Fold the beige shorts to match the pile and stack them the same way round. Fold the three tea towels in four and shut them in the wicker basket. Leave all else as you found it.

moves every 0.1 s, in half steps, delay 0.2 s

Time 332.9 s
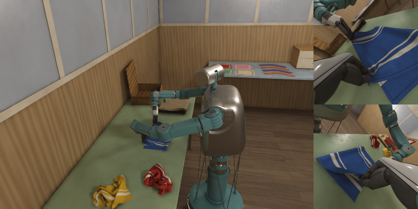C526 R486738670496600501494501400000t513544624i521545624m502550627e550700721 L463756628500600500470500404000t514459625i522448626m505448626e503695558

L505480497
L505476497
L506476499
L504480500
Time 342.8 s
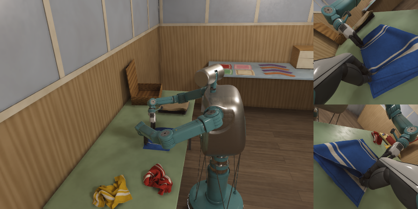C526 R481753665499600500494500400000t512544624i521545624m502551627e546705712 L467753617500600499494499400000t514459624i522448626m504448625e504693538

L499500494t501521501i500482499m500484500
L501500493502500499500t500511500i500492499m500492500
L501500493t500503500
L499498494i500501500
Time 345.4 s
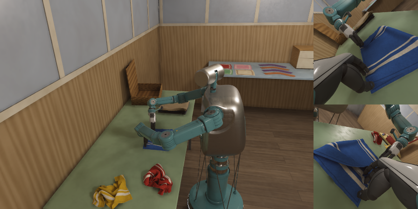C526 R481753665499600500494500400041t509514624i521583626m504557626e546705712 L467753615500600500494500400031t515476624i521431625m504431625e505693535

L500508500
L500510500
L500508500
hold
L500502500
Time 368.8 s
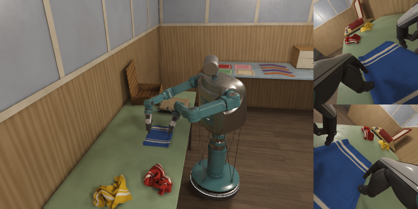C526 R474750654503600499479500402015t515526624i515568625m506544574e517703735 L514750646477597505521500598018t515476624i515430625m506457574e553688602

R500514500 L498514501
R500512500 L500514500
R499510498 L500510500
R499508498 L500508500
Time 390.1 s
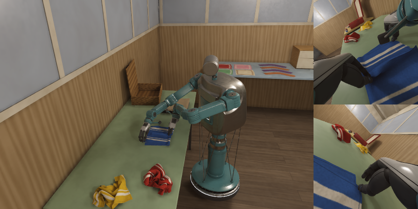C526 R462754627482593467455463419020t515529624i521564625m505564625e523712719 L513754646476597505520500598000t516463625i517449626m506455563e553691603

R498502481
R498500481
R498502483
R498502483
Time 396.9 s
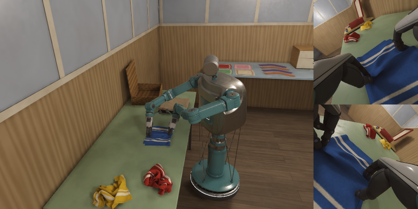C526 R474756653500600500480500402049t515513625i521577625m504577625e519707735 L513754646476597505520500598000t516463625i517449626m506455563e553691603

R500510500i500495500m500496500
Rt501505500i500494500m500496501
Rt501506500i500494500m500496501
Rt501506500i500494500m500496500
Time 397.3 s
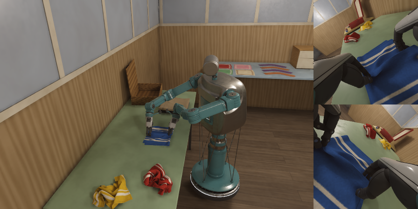C526 R474756653500600500480500402040t514516625i521571626m504571625e519707735 L513753646476597505520500598000t516463625i517449626m506455563e553691603

Rt500506500i500494500m500495500
R500508504t500506500i500494500m500495500
Rt500507499i500494499m500495500
R501510502t500507499i500493499m500495500
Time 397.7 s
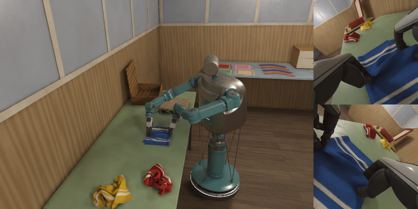C526 R474756653500600500480500402030t515520625i521565626m504566625e519707734 L513753646476597505520500598000t516463625i517449626m506455563e553691603

Rt500507500i500494500m500495500
Rm500495500
Rt500506500i500495500m500495500
Rt500508499i500493499m500495500
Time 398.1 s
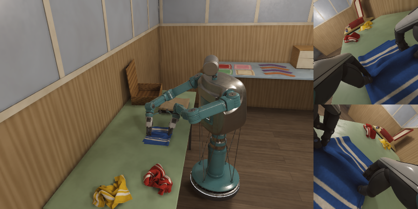C526 R474756653500600500480500402018t515525624i521558625m504560625e519707735 L513753646476597505520500598000t516463625i517449626m506455563e553691603

Rt500503499i500493499m500495500
R500508500i500494499m500495500
Ri500495499m500495500
Ri500495499m500495500
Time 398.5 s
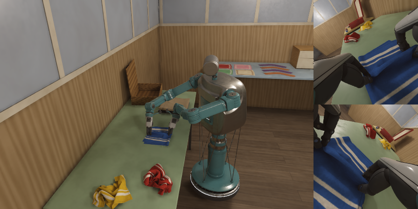C526 R474756653500600500480500402009t515529625i522553626m504554625e519707735 L513753646476597505520500598000t516463625i517449626m506455563e553691603

Rt501503500i499499500m501500500
R501510502t502517496i498492497m500496498
Rt503532488i497483491m501491495
Rt505540482i497476487m501488493
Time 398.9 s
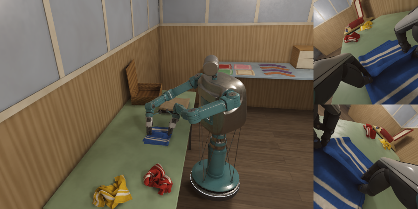C526 R474756653500600500480500402005t515528624i522548625m504549625e519707735 L513753646476597505520500598000t516463625i517449626m506455563e553691603

Rt505538482m501488493 Li509539475
hold
Rt505538481i496475486m502487493
Rt505539481m502486493 Li509539475
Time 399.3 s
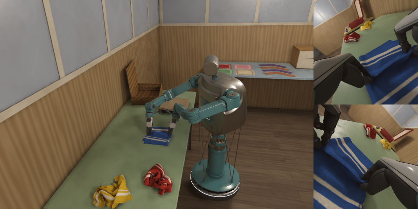C526 R474756653500600500480500402001t515532624i521547625m503549625e519707735 L513753646476597505520500598000t516463625i517449626m506455563e553691603

hold
hold
R499510503t505540481m502486493
hold
Rm502486492
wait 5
R501508502
hold
R501510502
hold
hold
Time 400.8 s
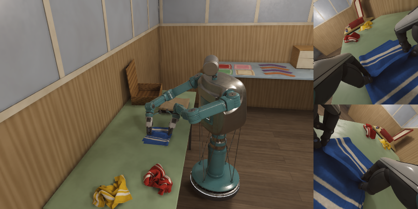C526 R474756653499600500480500402000t516532624i521547625m504548626e519707735 L513753646476597505520500598000t516463625i517449626m506455563e553691603

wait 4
R501506502 L500498500
R502500504 L500494500
R501492502 L500488500
R501484502 L500486500
R500476500 L500484500
R500476500 L500484500
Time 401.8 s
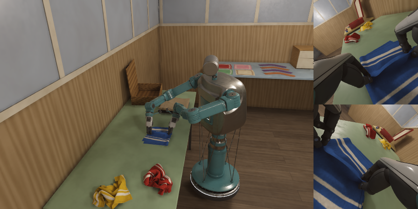C526 R474755653500600500480500402000t516532624i521547625m504548626e519706735 L513752646476597505520500598000t516463625i517449626m506455563e553691603

R498476501 L500484500
R498478501 L500484500
R500478500 L499484498
R500478500 L499484498
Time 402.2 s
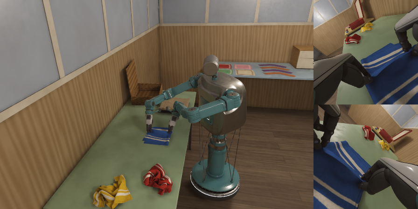C526 R474750654500600500480500402000t516532624i521547625m504548626e518705736 L513748646476597505520500598000t516463625i517449626m506455563e553689603

R500482500 L500488500
R500488500 L500492500
R500494500 L500496500
hold
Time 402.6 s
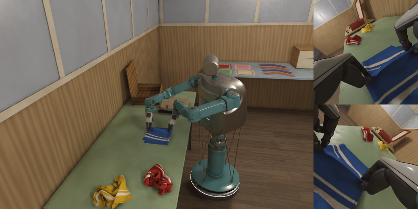C526 R474745654500600500480500402000t516532624i521548625m504548626e517703736 L513745646476597505520500598000t516463625i517449626m506455563e553687602

hold
R500492500 L500492500
R500484500 L500482500
R500474500 L500470500
R500468500 L500462500e495472498
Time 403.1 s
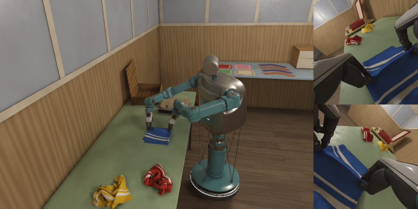C526 R474744654500600500480500402000t516532624i522548625m504548626e517702736 L513744646476597505520500598000t516463625i517449626m506455563e552687602

R500464500 L500460500e494462501
R499462498 L500460500e494452501
R500462500 L500460500e496446500
R500462500 L500458500e496446502
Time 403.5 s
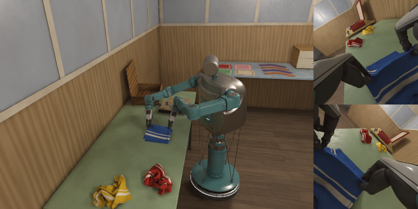C526 R474738654500600500480500402000t516533624i522548625m504548626e516700736 L513737646476597505520500598000t516463625i517449626m506455563e552682601

R500464500 L500458500e499446503
R500464500 L500460500e501446506
R500462500 L500460500e503446505
R500464500 L500458500e504448505
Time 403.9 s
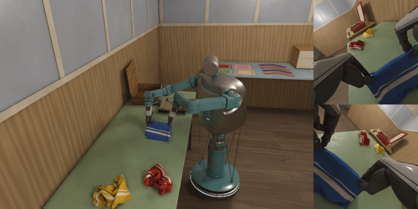C526 R474730653500600500480500402000t516533624i522548625m504548626e514696736 L513728646476597505520500598000t516463625i517449626m506455563e551670602

R499464498 L497458499e507446505
R497462499500502500500 L496460497e509448505
R493464499498506501500 L490464494498504501500e510458497
R488470499498510501500 L482468486498510501500
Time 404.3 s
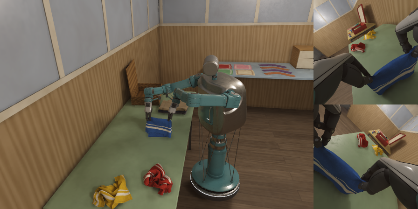C526 R474722653500600500480500402000t516533624i522548625m504548626e513692736 L513719646476597505520500598000t516463625i517449626m506455563e552659602

R484472499497512504500 L478470482496514502500
R482472500497514504500 L477472480497514504500
R482474500497514504500 L475474481497514504500
R481476498496514502500 L475474481497514504500
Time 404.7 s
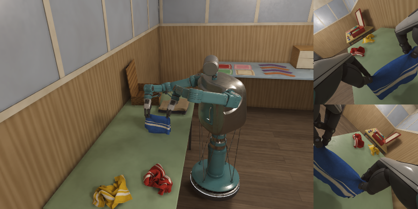C526 R472715653499600499473498404000t516533624i522548625m504548626e512689735 L510712643476597505526502597000t516463625i517449626m506455563e554652601

R481476498496514502500 L474474479496514502500
R481476498497514504500 L474474479497514504500
R482476500497514504500 L474476479497514504500
R482476500497514504500 L475476481497514504500
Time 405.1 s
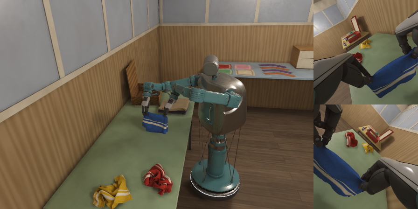C526 R468710653497600496463495407000t515533624i522548625m504548626e512686735 L504706639475597505536504593000t516463625i517449626m506455563e556649596

R481476498496514502500 L473476480497514504500
R483478497495514503500 L473478480497514504500
R483480497495516504500 L473480480495516503500
R481478498497516504500 L473480480495516503500
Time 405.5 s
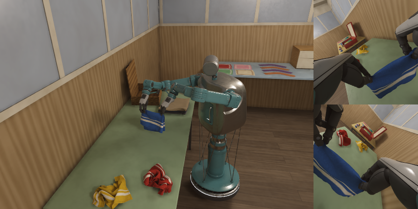C526 R464704652495600495454493411000t515533624i522548625m504548626e511684734 L499701635473596506545507589000t516463625i517449626m506455563e559647592

R483478497497514504500 L473478480497514504500
R483480497497514504500 L472478478497514504500
R483480497497516504500 L470480479497516504500
R483480497496516502500 L470482479497516504500
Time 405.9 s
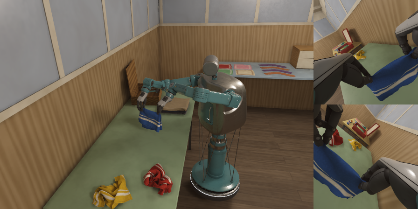C526 R460700652491599493445489417000t515533624i522547625m504548626e511682733 L493697630472596506555511583000t516463625i517449626m506455563e561646588

R485484496497514504500 L470482479497514504500
R485486496495514504500 L468484480495514504500
R483486497495516504500 L468486480495516504500
R482484495497516504500e499482494 L468486480497516504500
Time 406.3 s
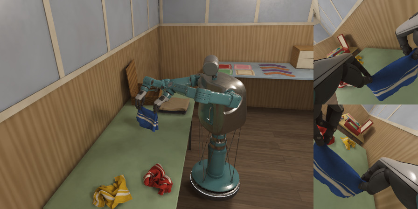C526 R457696651489599492437487423000t515533624i522547625m504548626e511679731 L487693626471595507562513577000t516462625i517449626m506455563e563646585

R484484494497516504500e498480492 L468486480496516502500
R484486494496516502500e501490488 L468486480496516502500
R485488496495516503500 L466488481497516504500
R482488495495516504500 L466488481497516504500
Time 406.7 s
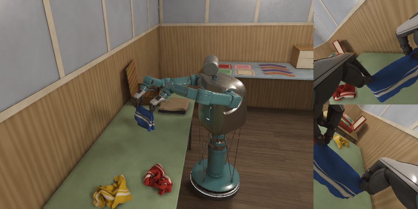C526 R453693650485598491429483431000t515533624i522547625m504548626e511676729 L480690622469595508570517569000t516462625i517449626m506455563e564646582

R484488494497516504500 L466490481495516504500
R486490494497516504500 L465490479495516504500
R486492494497516504500 L465492479497516504500
R483492493495516504500 L465492482497518504500
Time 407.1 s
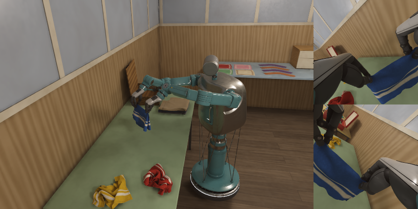C526 R449690649482598489421479442000t515533624i521547625m504548626e511675726 L472687617469595509579521558000t516462624i517449626m506455563e564648581

R483492493495518504500 L465492482495518504500
R486492494497516504500 L466492481495516504500e494502505
R488492494496512502500 L473494484497512504500
R492496497498510501500 L480494490499508503500
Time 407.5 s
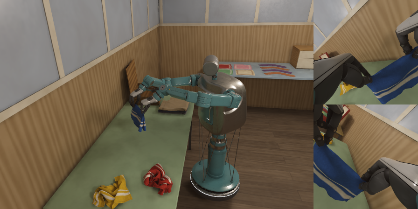C526 R445688647478597489415475453000t514533624i521547625m504548626e511674723 L464685613468594510585524547000t515462624i517449626m506455563e564650581

R496496500
L497500499
L500500500
hold
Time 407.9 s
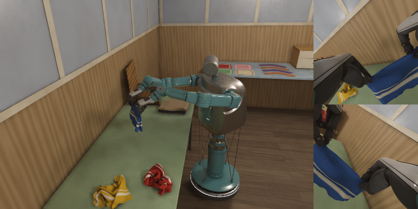C526 R443687646476597489412474460000t514533624i521547625m504549626e512673720 L460684610467594511587526541000t515462624i517449626m506455563e563651581

L500500500500502500500
hold
hold
hold
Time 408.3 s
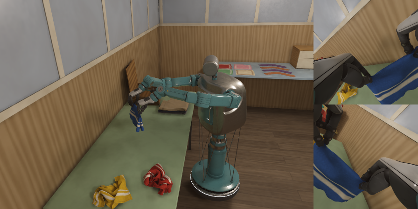C526 R443687646476597489412474460000t514533624i521547625m504549626e512673720 L460684610467594511588526541000t515462624i517449626m506455563e563651581

hold
hold
hold
hold
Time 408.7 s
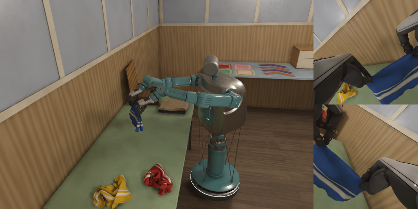C526 R443687647476597489412474460000t514533624i521547625m504549626e512673720 L460684611467594512588526540000t515462624i517449626m506455563e563651581

hold
B500500499
B499495496
B497487492
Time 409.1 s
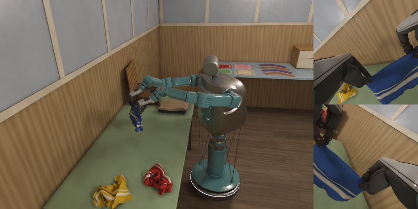C526 R443687647476597489412474460000t514533624i521547625m504549626e512673720 L460684610467594512588526540000t515462624i517449626m506455563e563651581

B495478487
B493470481
R499500503 B491463477
B489457473
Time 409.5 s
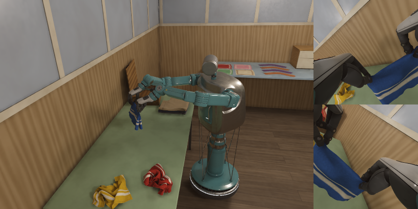C526 R442687656476597490411474462000t514533624i521547625m504549626e512673728 L458684619467594513589526538000t515462624i517449626m506455563e560651588

B487451469
B485446466
B484442463
B484439461
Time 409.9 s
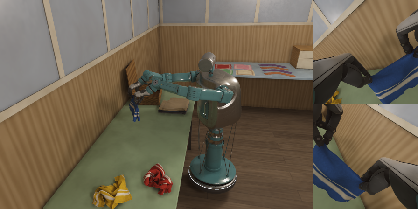C526 R439687691475597492408474469000t514533624i521547625m504549626e515673757 L452684653468594515592526531000t515462624i517449626m506455563e551651613

B483436460
B482435459
B482435458
B483435459
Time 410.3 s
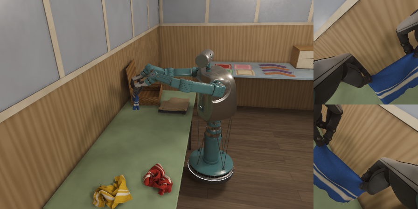C526 R440687742475597495405474480000t514533624i522547625m504549626e524673798 L448684703471594519595526520000t515462624i517449626m506455563e542651651

B483437460
B484440462
B485443464
B486447467
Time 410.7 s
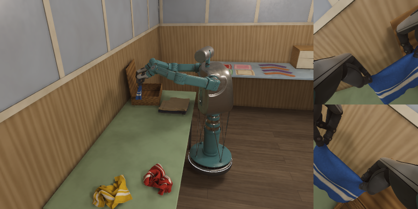C526 R448687795474597498404474493000t514533624i521547625m504549626e538673840 L451684756473594522596526507000t515462624i517449626m506455563e538651692

B488453470
B490460474
B491466478
B493473483
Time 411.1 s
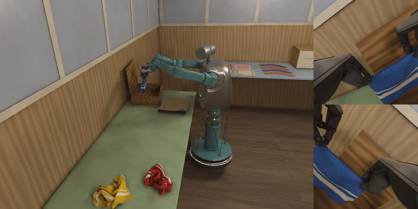C526 R460687838474597501403474503000t514533624i521547625m504549626e554673873 L459684799476594525597526497000t515462624i517449625m506455563e538651726

B495481488
B498489493
hold
hold
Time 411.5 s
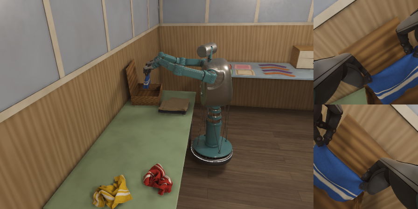C526 R468687860474597502404474508000t513533624i521547625m504549626e564673890 L465684821477594526596526492000t515462625i517449625m506455563e540651744

hold
hold
hold
hold
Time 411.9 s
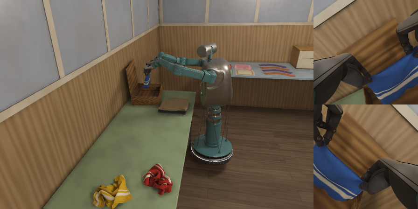C526 R468687861474597503404474509000t513533624i521547625m504549626e565673891 L465684821477594527596526491000t515462625i517449625m506455563e540651745

hold
hold
hold
hold
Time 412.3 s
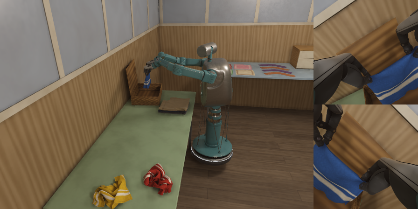C526 R469687861474597503404474509000t513533624i521547625m504549626e565673891 L465684822477594527596526491000t515462625i517449625m506455563e540651745

hold
hold
hold
hold
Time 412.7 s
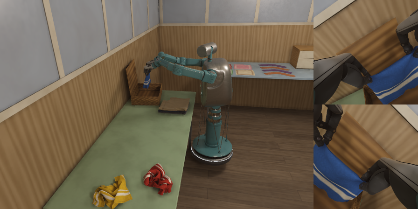C526 R469687861474597503404474509000t513533624i521547625m504549626e565673891 L465684822477594527596526491000t515462625i517449625m506455563e540651745

hold
hold
hold
hold
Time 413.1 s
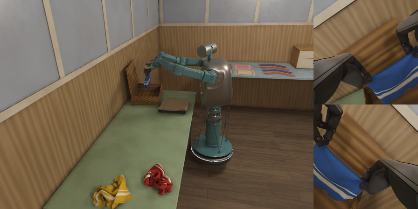C526 R469687861474597503404474509000t513533624i521547625m504549626e565673891 L465684822477594527596526491000t515462625i517449625m506455563e540651745

hold
hold
hold
hold
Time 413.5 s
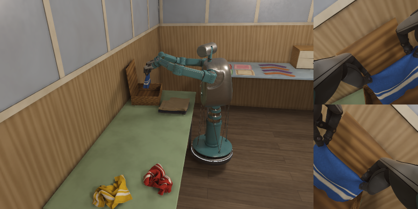C526 R469687861474597503404474509000t513533624i521547625m504549626e565673891 L465684822477594527596526491000t515462625i517449625m506455563e540651745

hold
hold
hold
hold
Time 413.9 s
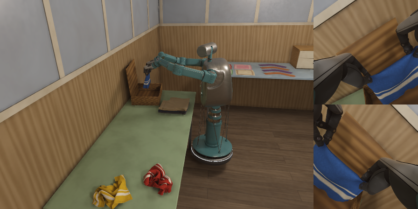C526 R469687861474597503404474509000t513533624i521547625m504549626e565673891 L465684822477594527596526491000t515462625i517449625m506455563e540651745

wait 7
R496506502501500502500 L496504502501500502500
R491510504500500504500 L491510504500500504500
R485518505501502506500 L485520505501502506500
R481522507500502509500 L479522508502502508500
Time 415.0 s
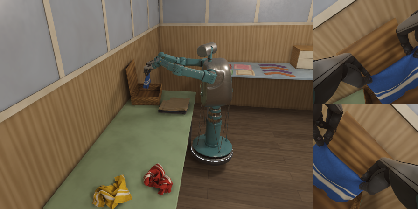C526 R468688861473596503404473509000t513533624i521547625m504549626e565673891 L465685822476593527596527491000t515462625i517449625m506455563e540651745

R480526505501500511500 L477524507501500511500
R480524510501500511500 L477524509501500511500
R480524510501502511500 L479524508501502511500
R479526508500502509500 L478526506501502511500
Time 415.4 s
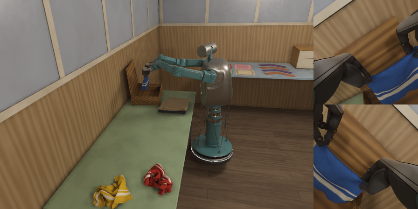C526 R464692863467594504406467509000t513533624i521547625m504549627e565677891 L460689824471592527594533491000t515462625i517449625m506455563e539655747

R480526505500502509500 L478526506503500510500
R481526507503500510500 L479526508503500510500
R483528506503500510500 L481528507500502509500
R484530503501500506500 L482530504501500506500
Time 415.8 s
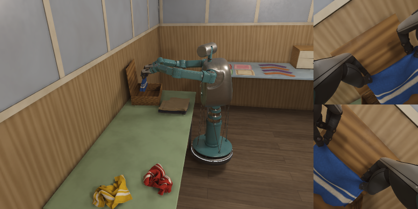C526 R460697864462592504408461510000t513533624i521547625m504549627e565680890 L456694825465589528592539490000t515463625i517449625m506455563e538659749

R486530502501500506500 L486530502501500506500
R486530502501500506500 L487530502501500506500
R488532503500502504500 L487530502e499516512
R487532502500502504500 L486532502500500504500e500516513
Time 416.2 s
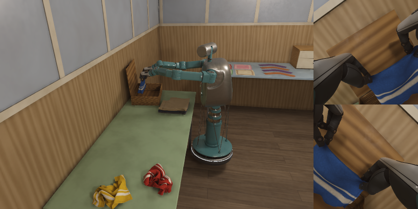C526 R456704865456590505411456509000t513533624i521547625m504549627e565684889 L451701826460587529589544490000t515463625i517449625m506455563e537664751

R487532502500500504500 L487532502501500506500
R487532502500500504500 L487534502
R487530502501500506500 L487532502500500504500
R489532501 L489532501501500506500
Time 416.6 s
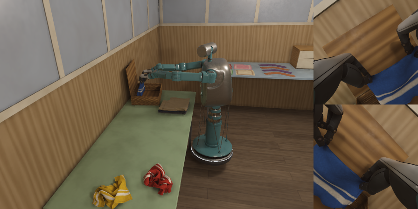C526 R453711866453588505412453510000t513533624i521547625m504549627e565687887 L448708826457586529588547490000t515463625i517449625m506455563e537669753

R491534500502500504500 L491532500
R494534501 L494534501
R500534500 L500532500
R504534500 L507534501
